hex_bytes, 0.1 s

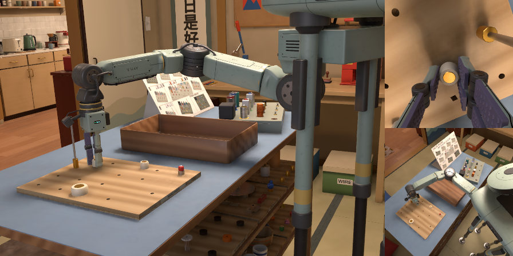R -298 398 1216, 0 100 0, -52 0 86, 24. Base. Camera 439, -1 25 97, 100 4 0

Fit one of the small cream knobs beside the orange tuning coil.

77A80977F800800800FFF800800800
